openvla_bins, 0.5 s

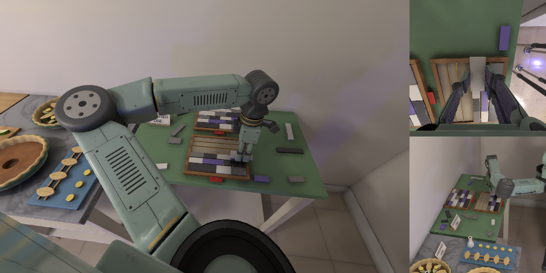R 132 56 558, 0 70 71, -13 71 -70, 30. Base. Head 22 48. Camera 1314, 0 -67 -74

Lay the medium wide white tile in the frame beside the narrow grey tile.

50 108 147 118 125 127 52 128 128 128 128 128
